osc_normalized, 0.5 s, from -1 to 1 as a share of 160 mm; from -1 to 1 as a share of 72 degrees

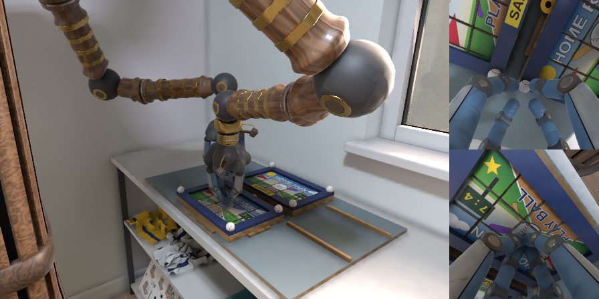R 460 -5 61, 8 12 -99, -1 99 12, 4, tips 0 -12 180, 12 0 181, 0 12 181, -12 0 181. L 548 132 86, 0 0 -100, -38 -93 0, 29, tips 0 24 179, 24 0 179, 0 -24 179, -24 0 178. Base. Camera -50 -713 488, 55 78 -31, 82 -58 0

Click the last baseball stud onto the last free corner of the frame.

[0.008, -0.002, -0.074, 0.008, -0.005, 0.000, 1.00, 0.000, 0.015, -0.008, -0.031, 0.000, -0.014, 0.000, -0.038, -0.015, 0.031, 0.000, -0.014, -0.009, -0.003, -0.147, 0.000, 0.000, 0.000, 0.76, 0.000, -0.026, -0.001, -0.027, 0.000, -0.001, 0.000, 0.027, -0.001, 0.021, 0.000, -0.001, 0.000, 0.000, 0.000]
